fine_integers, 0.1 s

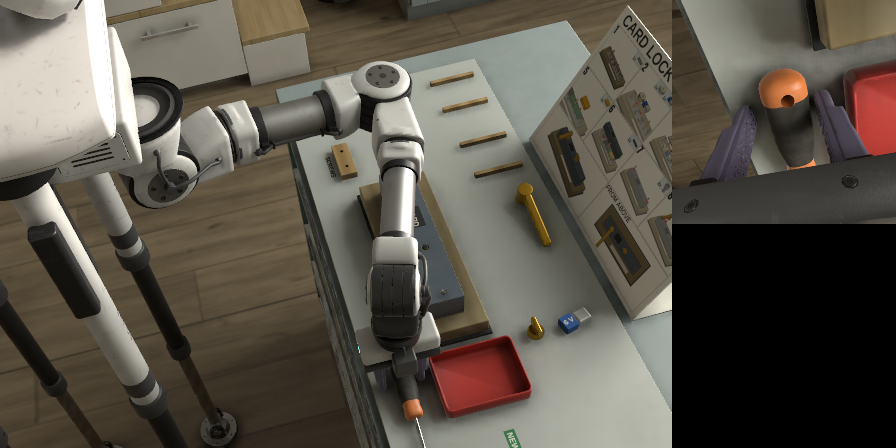R 513 -292 880, 0 0 -100, 100 -1 0, 48. Base. Camera 374 -911 2013, 8 64 -77, 97 -24 -10
51303,-29215,88034,-22352,-22063,-36,4816,0,0,0

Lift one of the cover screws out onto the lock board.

51300,-29211,88042,-22339,-22049,-66,4816,-14,-6,1
